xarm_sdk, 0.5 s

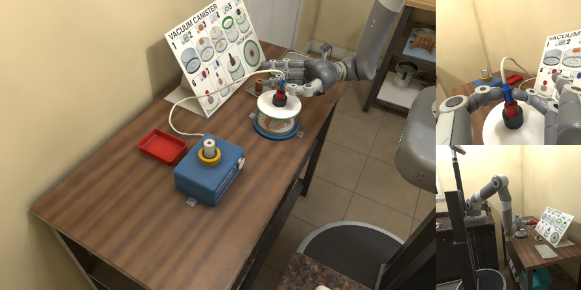R 505 -44 166, 64 76 -1, 75 -63 -21, 13, tips 0 -21 157, 30 96 176, 0 15 159, -30 94 176. Base. Camera 246 751 776, 35 -59 -73, -86 -51 0
arm.set_servo_cartesian([505.0, -43.7, 165.8, -93.2, -77.6, -37.0])
arm.set_gripper_position(71)
arm.move_thumb(0.0, -20.7, 157.3)
arm.move_index(30.3, 95.6, 176.0)
arm.move_middle(0.0, 15.4, 159.1)
arm.move_ring(-30.3, 94.2, 176.0)
base.move(0.0, 0.0, 0.0)

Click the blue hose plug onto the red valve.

arm.set_servo_cartesian([505.1, -42.9, 159.8, -93.4, -77.6, -36.8])
arm.set_gripper_position(1)
arm.move_thumb(0.0, -7.0, 150.0)
arm.move_index(30.3, 95.9, 175.8)
arm.move_middle(0.0, -6.1, 146.8)
arm.move_ring(-30.3, 94.9, 176.1)
